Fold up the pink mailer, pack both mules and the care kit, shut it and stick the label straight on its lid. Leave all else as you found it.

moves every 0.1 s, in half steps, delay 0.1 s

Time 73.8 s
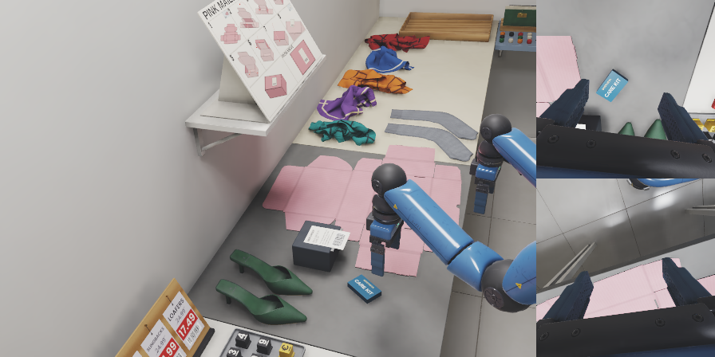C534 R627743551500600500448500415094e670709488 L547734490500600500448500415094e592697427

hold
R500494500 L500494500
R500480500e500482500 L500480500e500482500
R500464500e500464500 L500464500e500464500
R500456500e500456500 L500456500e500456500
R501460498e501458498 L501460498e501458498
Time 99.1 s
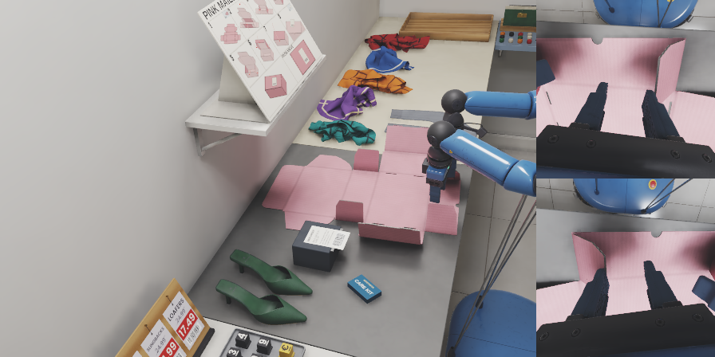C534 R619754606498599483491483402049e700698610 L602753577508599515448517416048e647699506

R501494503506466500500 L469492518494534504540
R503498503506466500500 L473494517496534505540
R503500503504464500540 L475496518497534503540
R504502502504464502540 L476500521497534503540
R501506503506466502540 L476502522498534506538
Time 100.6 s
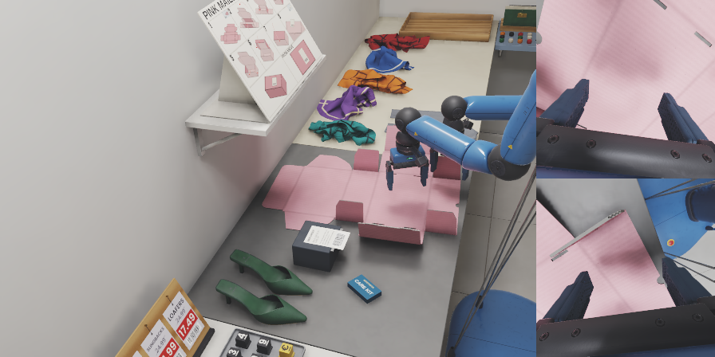C534 R621758609502600498580497441094e700698611 L583756594503600501400503498094e629696530

R507512520503464503500 L490536520498534504500
R509512525504464502500 L491540518499532502500
R512514533502466501500 L495540513502526501500
R514512540501466503500 L496534509502518501500
R514510540501472503500 L498520504500510500500
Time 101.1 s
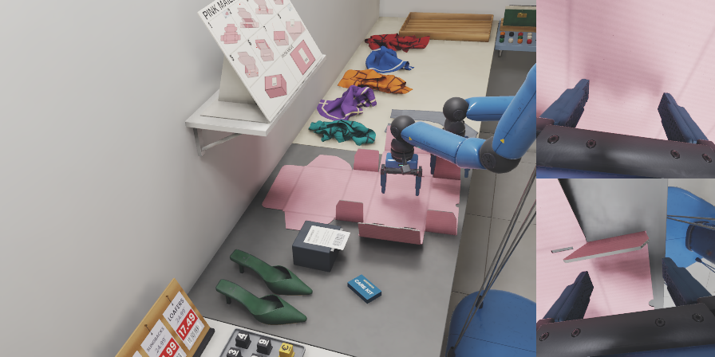C534 R624762617501600500596499474094e703697609 L580767599500600500405500530094e625694536

R512506535502480501500
R507502520
R502500505500496500500
R500500500 L500500500
hold
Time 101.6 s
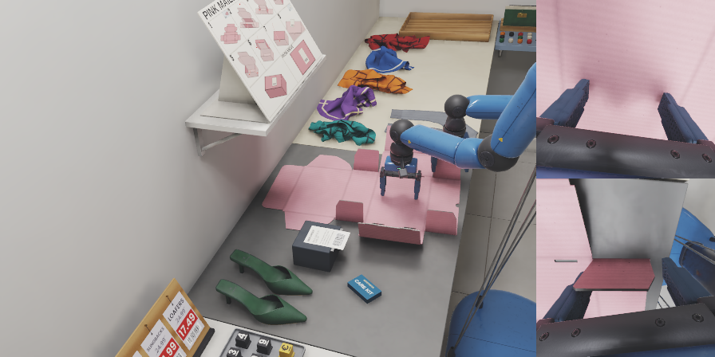C534 R626764623500600500599500486094e704697607 L580769600500600500405500533094e625694536

L500504500
L498520499
R497500501 L494538498501500503500
R488500502500502500500 L495540496
R478500502 L499532497
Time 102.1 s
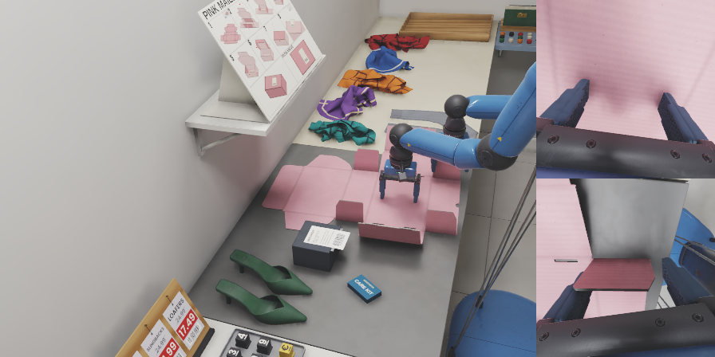C534 R625764623500600500599500487094e703697607 L579773600500600500405500533094e624693537

R477498504 L499534497
R478494506
R479486509
R474478511 L500534496
R464470513500500500500
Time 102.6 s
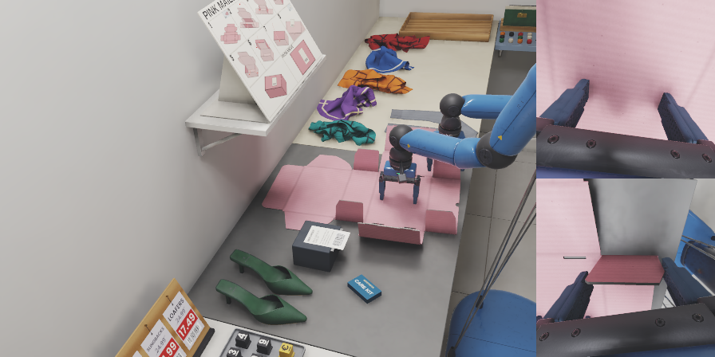C534 R622762623500600500599500486094e699698608 L579773600500600500405500533094e624693538

R454464518
R441464523501504503500
R430466528501508503500
R426476532500514504500
R427490537500520504500
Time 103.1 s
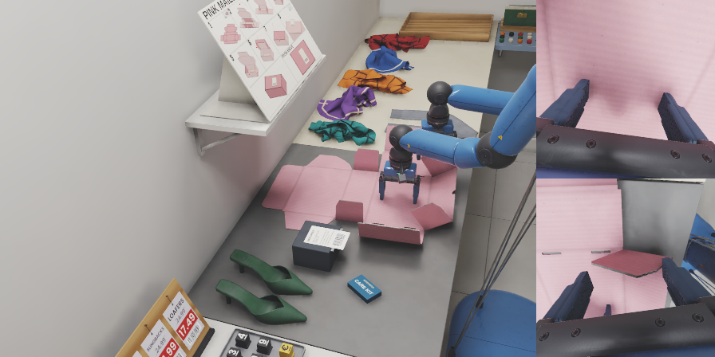C534 R610751628502600500598498481094e684699611 L579773600500600500405500533094e623693538

R429502536500520504500
R435512532501518503500
R447520524
R458522517500504504500
R474518511
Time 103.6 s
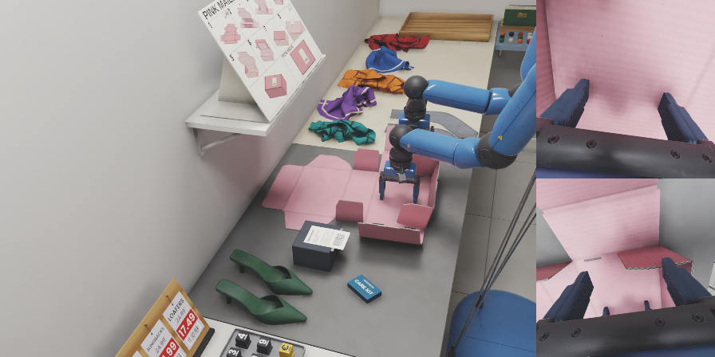C534 R596750634502600500594498467094e671698614 L579773600500600500405500533094e623693538

hold
hold
hold
L501488498500500500460
L505442498500500500460
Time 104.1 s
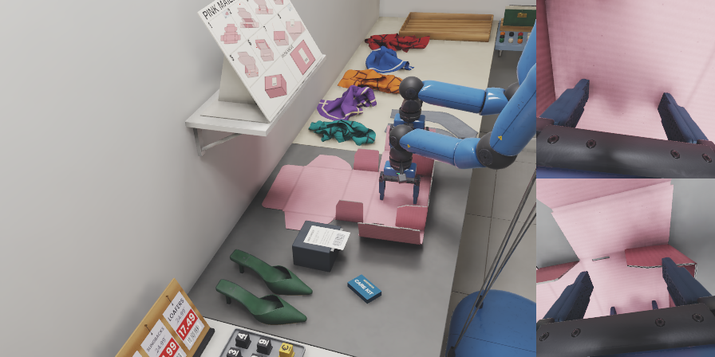C534 R593751635501600500594499467094e669698615 L579773600500600500405500533094e623693538

L510402506501500503460
L528394505
L557408504500500500462
L577430501
L593462490
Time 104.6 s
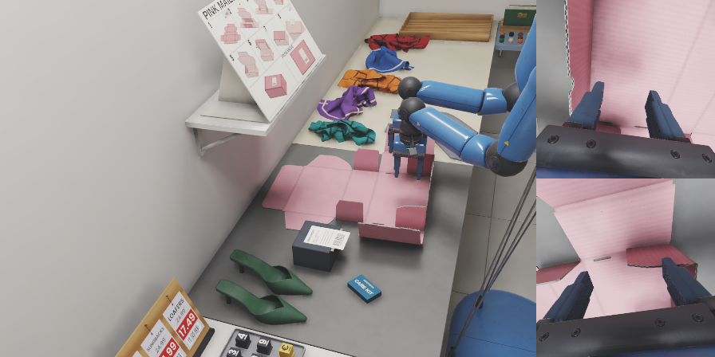C534 R593751636501600500594499467094e669698615 L590748600499600501405499533048e631696531

L595496480498500499488
L563546483
L525586493
L503604499
L495598502501500498464
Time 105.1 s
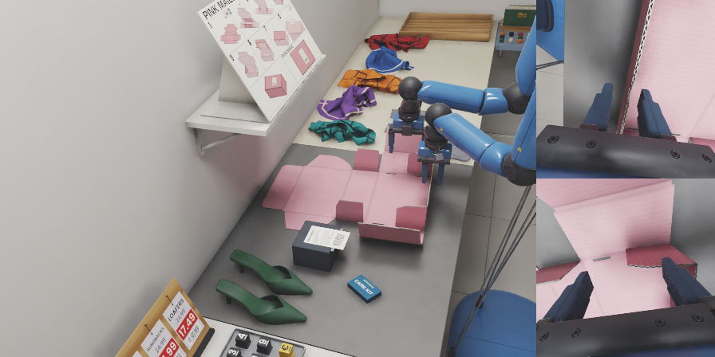C534 R593751636501600500594499467094e669698615 L604762597499600500405500533036e637698525

L492564503
R496508498 L495528502
R464498487501502503500 L497508503
R427488479501504503500
R406504481502506501500
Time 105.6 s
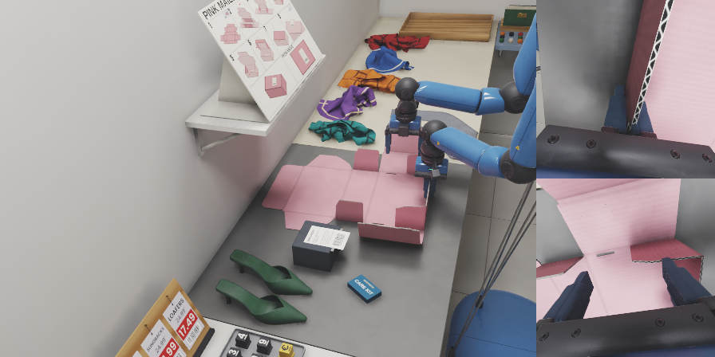C534 R585750633500600500594500465094e662696616 L603770598499600500405499532007e636697527

R401530488500510500500
R403542499499512502500
R410544515499512502500
R426544539499514502500
R443538559499516502500
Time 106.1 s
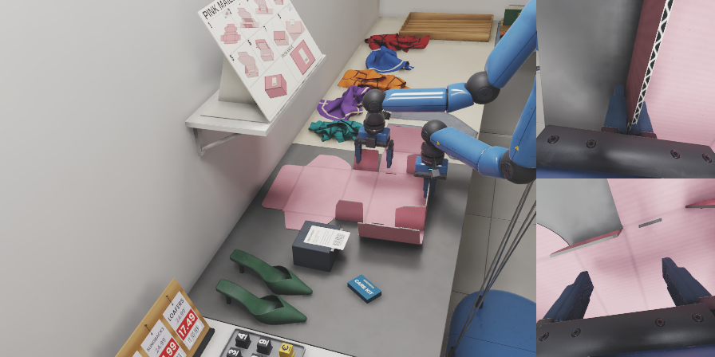C534 R562759633501600500590499457094e642689619 L603770598500600500405500532007e636698527

R474524563500512500500
R500512554500508500500
R507506531
hold
hold
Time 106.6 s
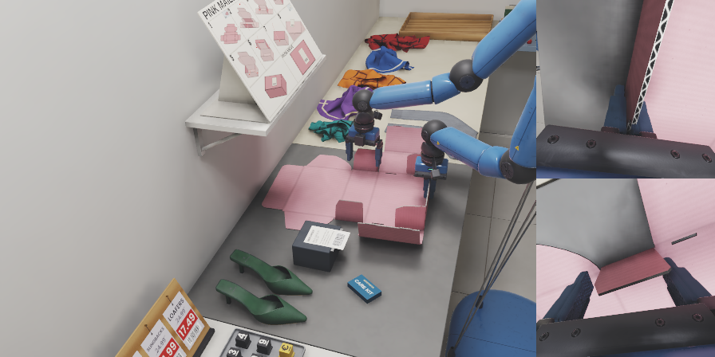C534 R558764646501600500586499449094e631681626 L603770598500600500405500532007e636698526

hold
hold
hold
R498502504
hold
hold
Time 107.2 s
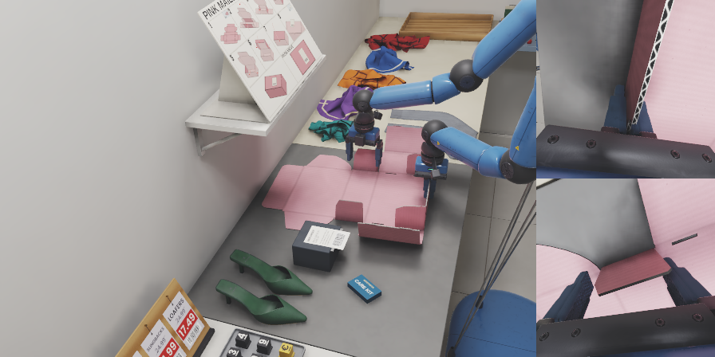C534 R558764646501600500586500449094e631681626 L603770598500600500405499532007e636698526

hold
L500518500
R500502500 L500528500
R507502494 L500536500
R514504493499498502500 L500544500
R513502495
R512500498 L499540497
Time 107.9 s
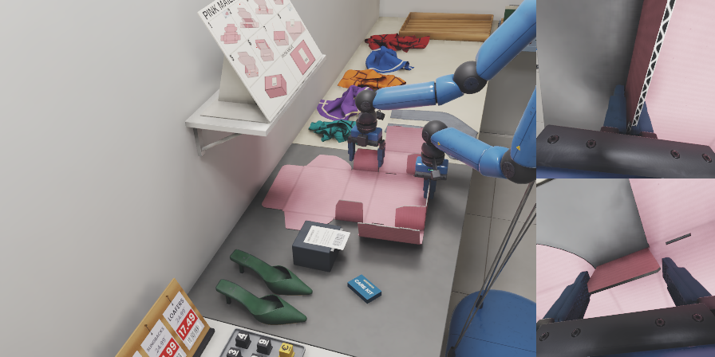C534 R560763644499600500587501450094e634683625 L603771598499600502405499532008e636697527

R516492498
R524484495
R532476491
R541472489
R555472488498498495500
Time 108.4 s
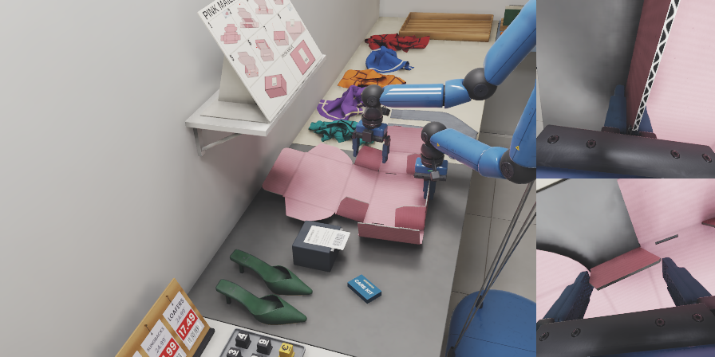C534 R564757643497600501587503451094e642688622 L603771598500600502405500532007e636697527

R564476487499492493500
R570486488499486493500
R569496489498482495500 L499534497
R567506491498480495500 L499526497
R561514493497482492500 L499516497
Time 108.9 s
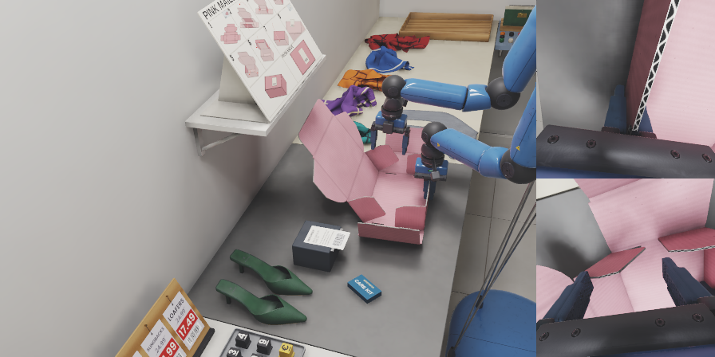C534 R580750639497600501591504459094e658695618 L603771598500600502405499532007e636697527

R551520493497490492500 L499508497
R539522490498496495484 L499500497
R525524491 L499498497
R516524492
R508526480
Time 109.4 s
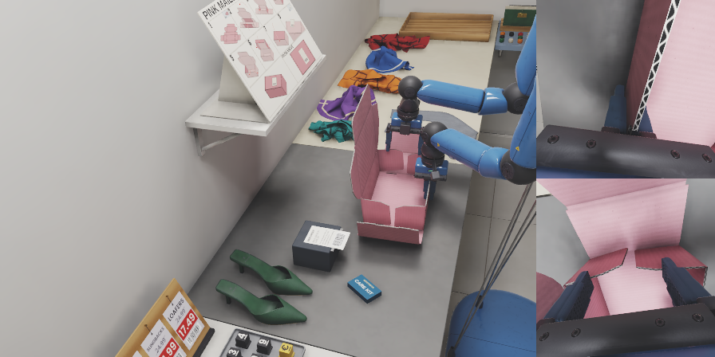C534 R590751637497600501595504468092e669698615 L603771598500600502406499533007e636698526

R494522472
R496522477
hold
hold
hold
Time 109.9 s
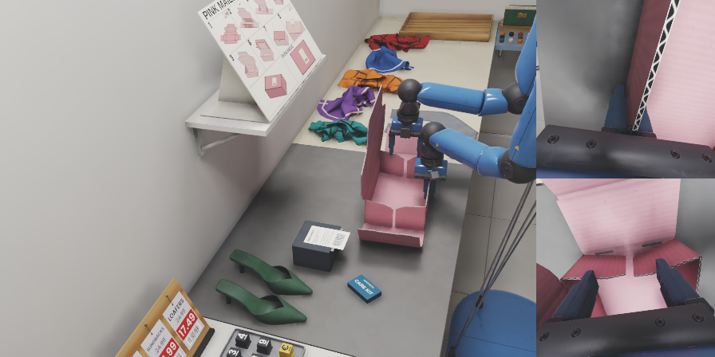C534 R591752633499600501595501468079e669698615 L603771598502600501405501532007e636697527

hold
L498496499498500506518
L498492499
L498482499
L498468499
L499446497
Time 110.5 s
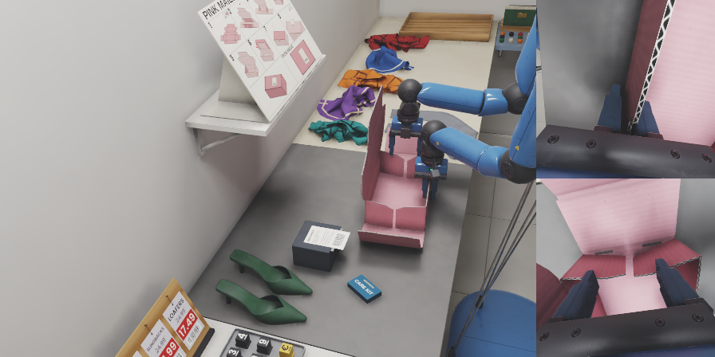C534 R590752633499600501595501468078e669698615 L603769598500600500405500532024e636697526

L498424499500498500500
L497414497500484500500
L493420491501470498536
L484440472506466496500
L472460452511466494500
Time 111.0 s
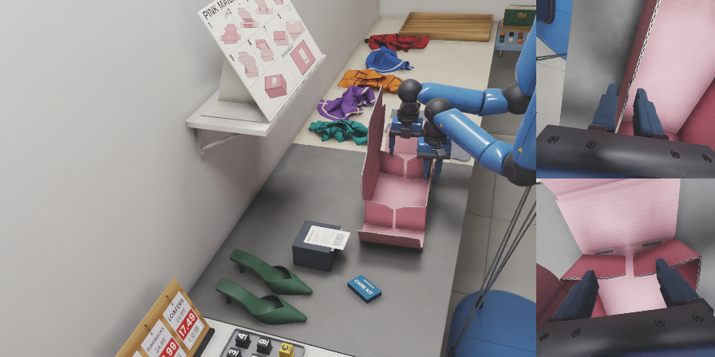C534 R590752633499600501595501468078e668698615 L603749596500600501402499521025e637698524

L463474437513466495500
L458480429515468495500
L454484423513468495500
L451488419511466494500
L448492416511466494500
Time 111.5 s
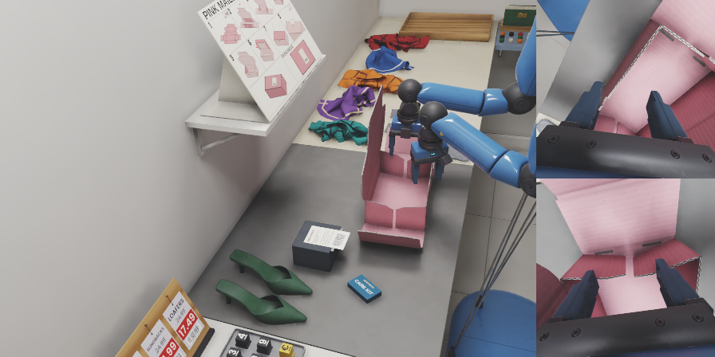C534 R590752633499600501595501468078e668698615 L593741579502599514401504490061e643699511

L446494415510466496500
L444494414508466497500
L445496413506466496500
L444498414504464495500
L446498415502464494500
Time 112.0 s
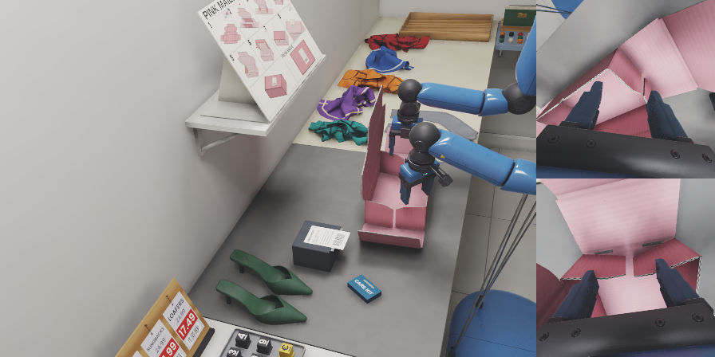C534 R590752633499600501595501468078e668698615 L579739555501597525409511459061e650699508

L446500415500464496500
L446506415498464495500
L446512415498464495500
L447518418496464494500
L449532423495464491500
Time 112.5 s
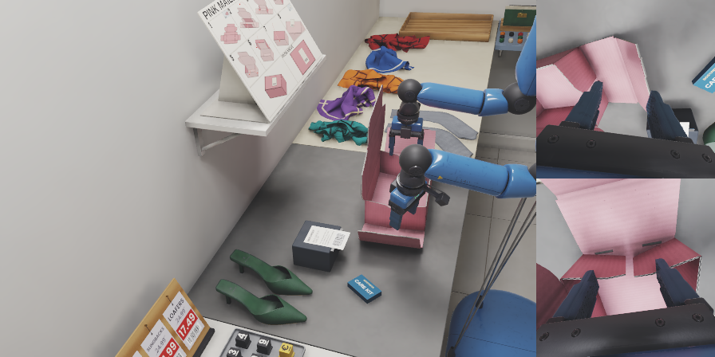C534 R590752633499600500595501468078e669698615 L564740528496596526432516429061e643699511

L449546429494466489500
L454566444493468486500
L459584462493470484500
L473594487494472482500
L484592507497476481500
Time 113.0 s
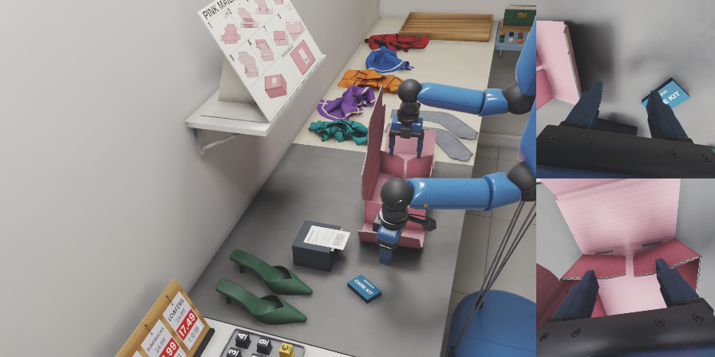C534 R590752633499600501595501468078e669698615 L553754514500598521456519412061e632698510

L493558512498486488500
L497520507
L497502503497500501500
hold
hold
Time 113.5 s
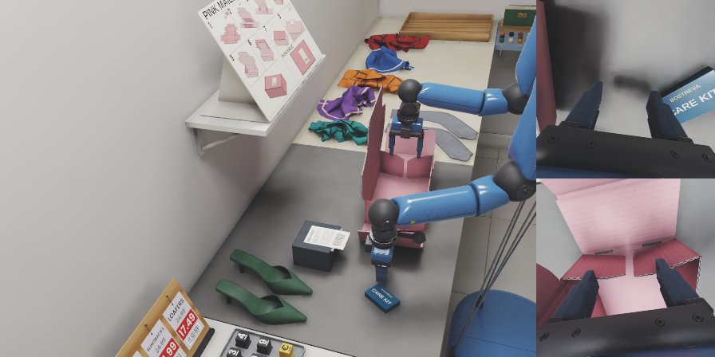C534 R590752633499600501595501468078e669698615 L551767514506598520468521408061e626697510

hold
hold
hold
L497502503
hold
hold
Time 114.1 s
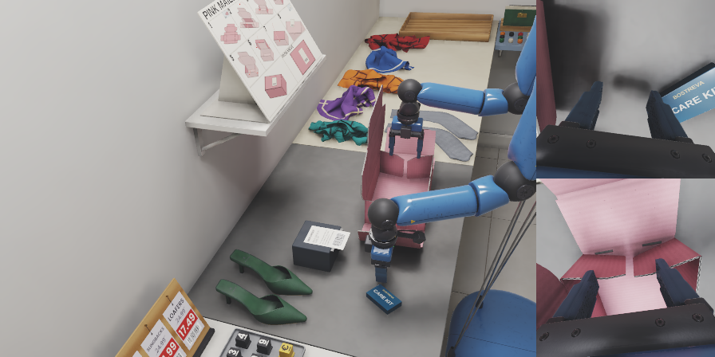C534 R590752633499600501595501468078e668698615 L551767515506598520468521407061e626697510

hold
L510490534501500498500
L522480563503498497500
L522480563506498496500
L516484550506500496500
L512484544508500497500
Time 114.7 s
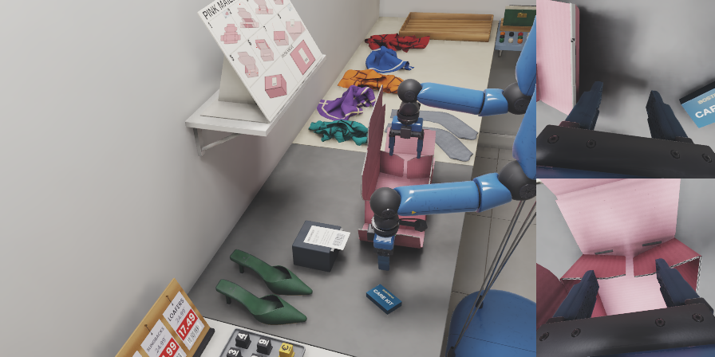C534 R590752633499600500595501468078e668698615 L555763524508597522469523408060e630698511

L510484543510500497500
L510480539515500495500
R503520499 L509472536521500491500
L513464548523500490500
R503520499499500497500 L519460564522500494500
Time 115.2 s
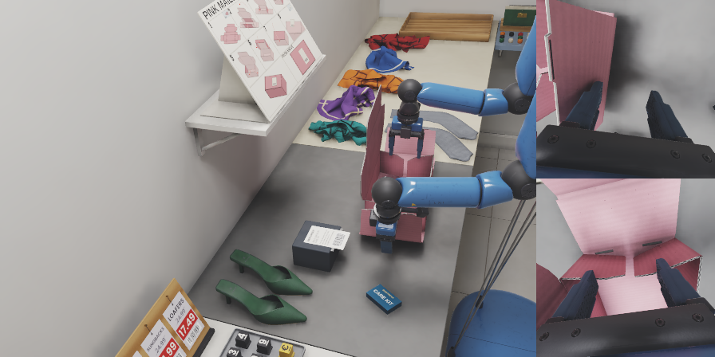C534 R590751633498600501595502468080e669698615 L559756537513593536471538412060e631698512

L523464576515500495500
R503520499 L523474581508500497500
L523486581
L524498579
L523510576
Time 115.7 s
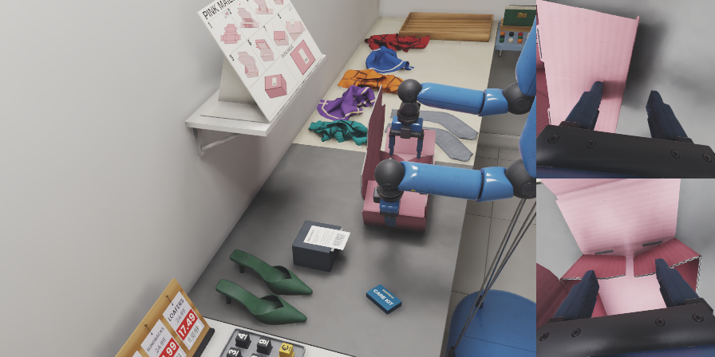C534 R590752633499600501595501468078e668698615 L565749555515588544472547416060e634699513

L519516569496500500500
L513518548485500505500
L508518529475500509497
L503520514468502511500
L500524506466502510488
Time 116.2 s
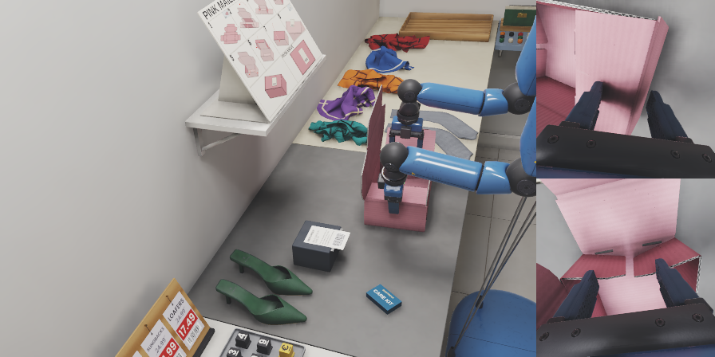C534 R590752633499600501595501468078e668698615 L570753570510594532470533411061e634699516

L496530498466500510500
L495534491466500510487
L495534487470500509500
L495534487475500507500
L492532484480500507500
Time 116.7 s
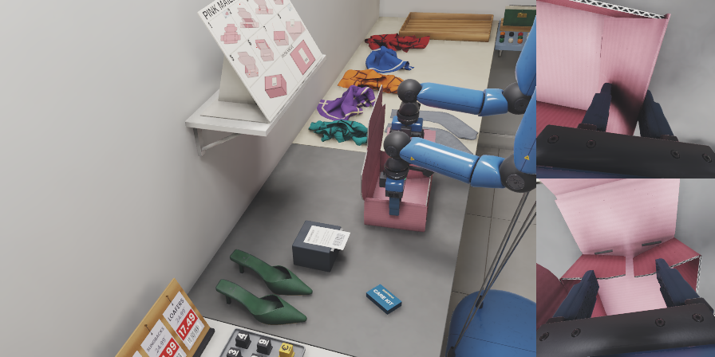C534 R590752633499600500595501468078e668698615 L570759569502600504468505405038e632698519

L490530483482500506500
L491530479482500506500
L492532477483500504500
L492532477483500504500
L491528479486500503500
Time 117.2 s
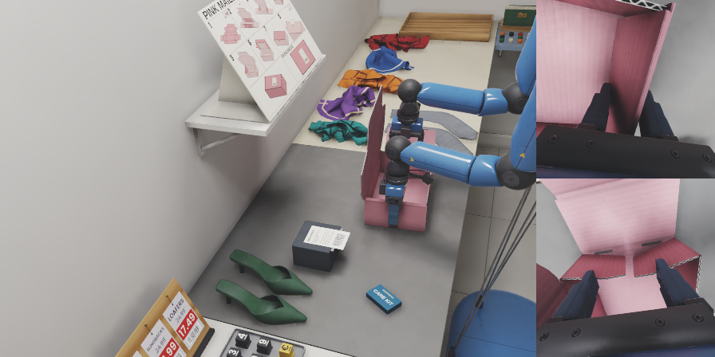C534 R591752633499600500595501468078e668698615 L568766565496599488468488406039e631698521

L494522482490500503500
L495520487493500501500
L496524490
L497532490496500500500
L497540490
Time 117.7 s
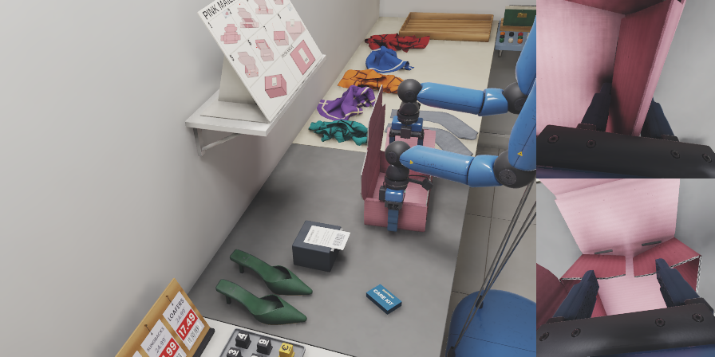C534 R591752633499600500595501468078e668697615 L567770563494598482468481407039e630697523

L497544490
L497544490
hold
L497530492498500499500
L499518493
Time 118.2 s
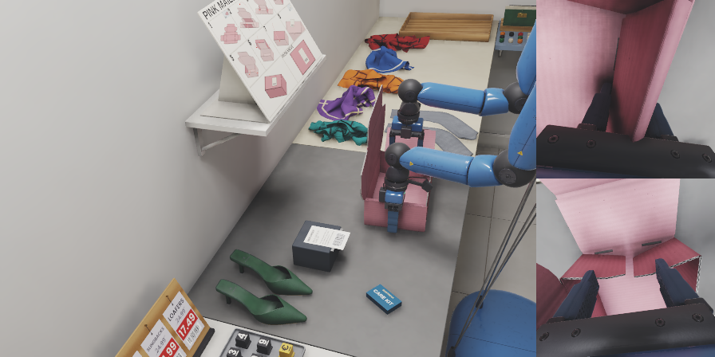C534 R591752633499600500595501468078e668698615 L567771563494598482468481407038e629697523

L497516492498500499500
hold
hold
L496528494496500500500
L493538495493500501500
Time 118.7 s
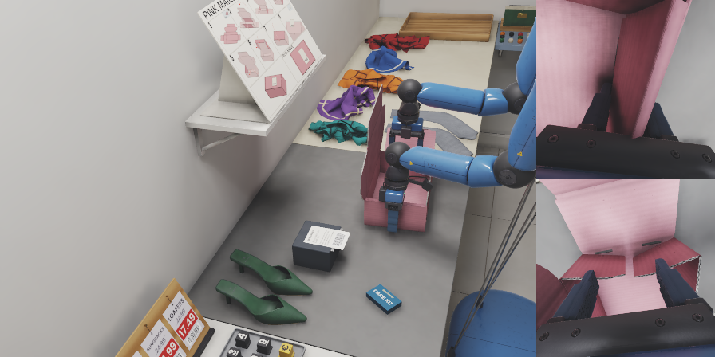C534 R591752633499600500595501468078e668698615 L567771563494598482468481407038e630697523

L495544496
L495548496
L494546493
L494548493
R490506503 L492504503501500498500
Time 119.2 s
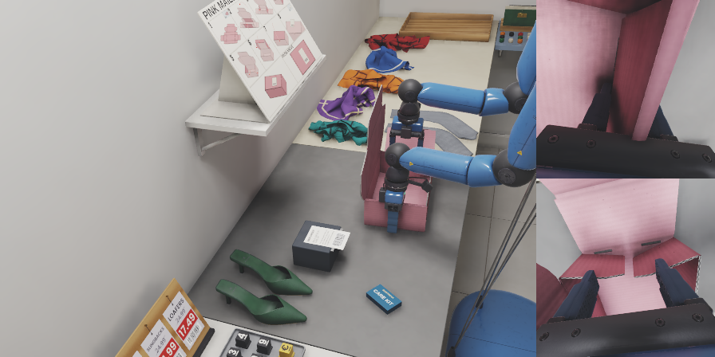C534 R591752632499600500595501468077e668697615 L567772563494598482468481407038e629697523

hold
R492506503 L491510501
L499510497496500500500
hold
R503504508 L502514496
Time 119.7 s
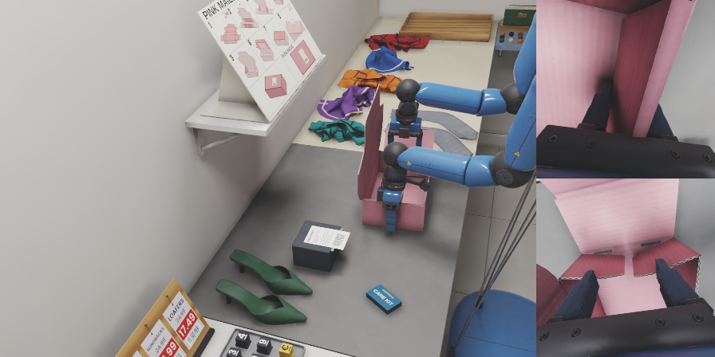C534 R590751633499600500595501468078e667698615 L566771564494598482468481407038e629697523

R509498519 L500524494498498499500
R512488524 L500526494
R506474522 L500526494
R505468524497508501482
R510468528495524502500
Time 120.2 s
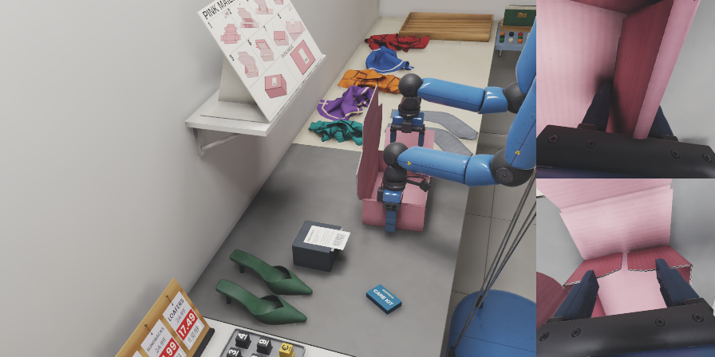C534 R593747637499600500594501467078e669698616 L566771564494598482468481407038e628697524

R516472535494534504500
R519476538494536504500
R519478543492536503500
R516478545490536503500
R513480547491536501500
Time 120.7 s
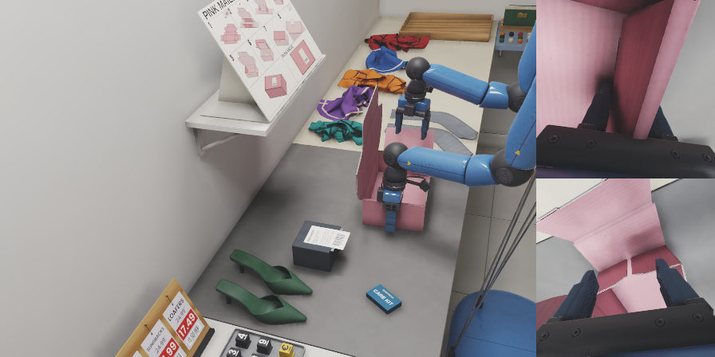C534 R598740646494600495581502442078e671698617 L566771564494598482468481407038e628697524

R513482548493536501500
R509486551493536501500
R507488552491536501500
R504488554493536501500
R503490555493538501500
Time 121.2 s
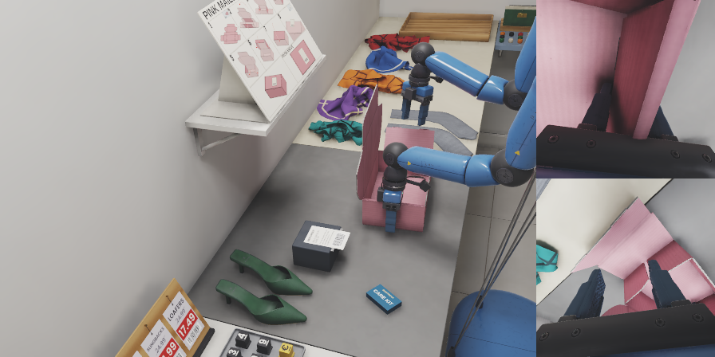C534 R602734661489599489553496416060e670697622 L566771564494598482468481407038e628697524

R501492555493538501500
R500492552491536501500
R501496550490536498500
R501500550490534498500
R505508545489534495500
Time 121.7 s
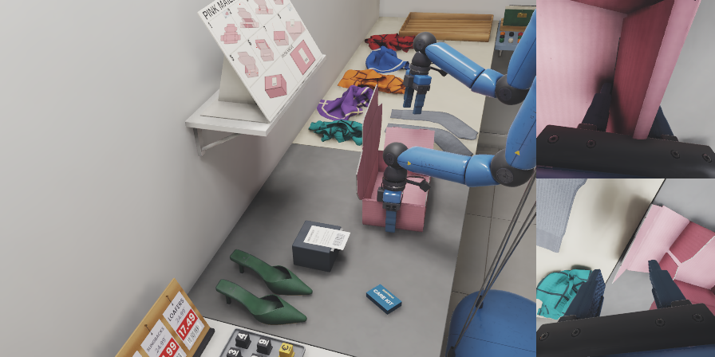C534 R604732676483597485521489403060e666695630 L566771564494598482468481407038e629697524

R507516540488534493500
R510532534487532490500
R513550527486532486500
R509572521487530484500
R505592515493528484500
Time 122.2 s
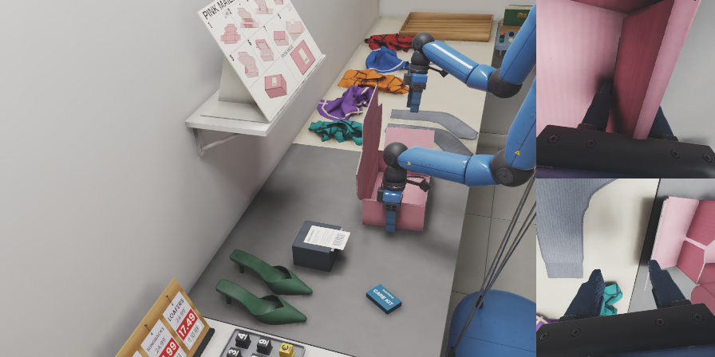C534 R608740685486597478488476404060e664693637 L566771564494598482468481407038e628697524

R501606509499524487500
R499610502505520487500
R498584499506512490500
R498538499
R496508500
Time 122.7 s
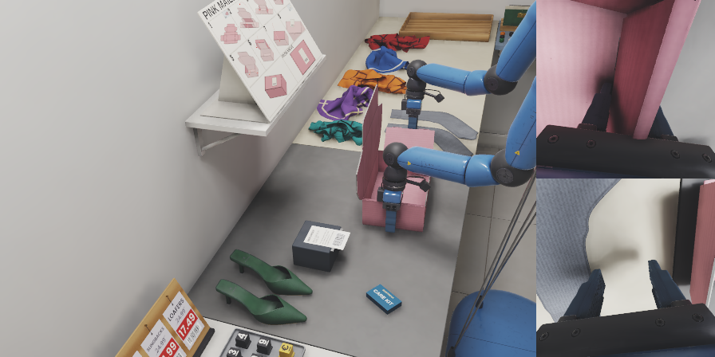C534 R609764687493598479469478408060e662692638 L566771564494598482468481407038e629697524

R496502500502500501500
hold
hold
hold
hold
R493500497
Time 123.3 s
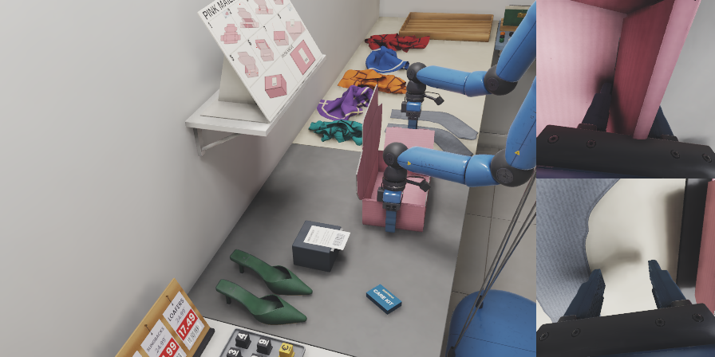C534 R609765687493598480469479407060e662692638 L566771564494598482468481407038e629697524

hold
R494502500
hold
hold
R486494466498502499500
R475486434496502498500
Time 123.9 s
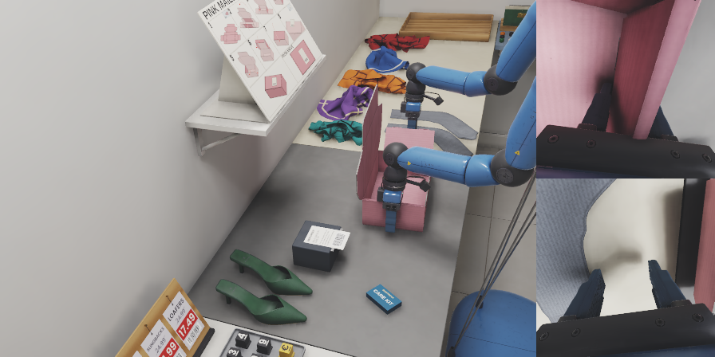C534 R608765686493598480468479407060e662693636 L566771564494598482468481407038e629697524

R475484434496500500500
R479486450493500501500
R482486460493500501500
R481486462492500503500
R483484467485500505500
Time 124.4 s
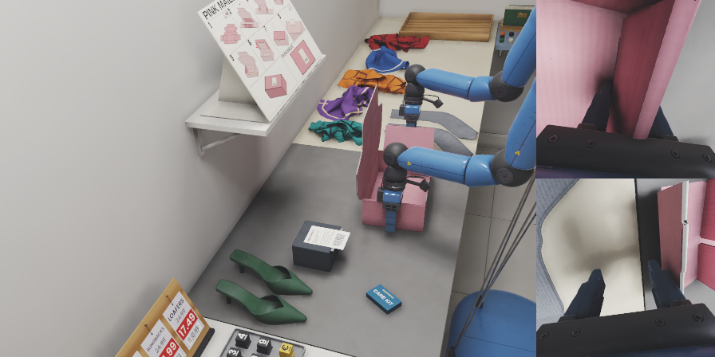C534 R604761672492597476468475409060e664695630 L566771564494598482468481407038e628697524

R485480468477500508500
R480470455475500507500
R476462438478500506500
R471464428485500505500
R467474422490500503500
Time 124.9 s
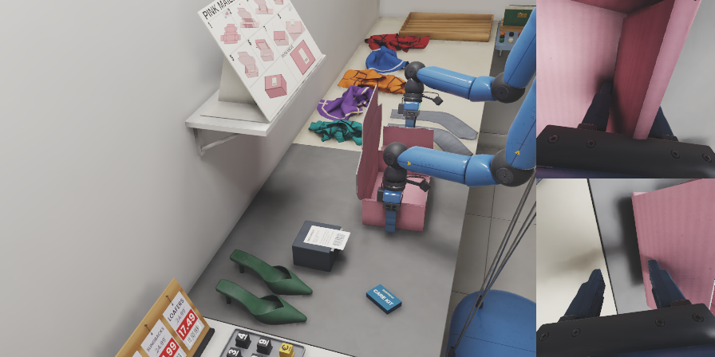C534 R599752657485590458471455415060e666696627 L566771564494598482468481407038e628697524

R468488420
R469500422
R469510427501500498500
R473518435505500498500
R480520455515500495500
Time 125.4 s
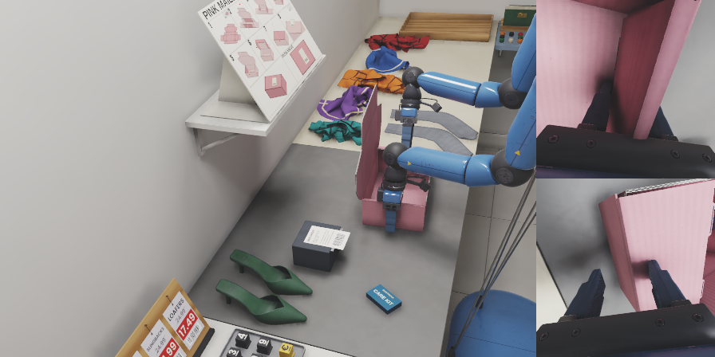C534 R592750638485589456471454416060e668697621 L566771564494598482468481407038e628697524

R485520472525500491497
R490522487531500489500
R493524495533500488488
R497528503535500488500
R499532508533500488478
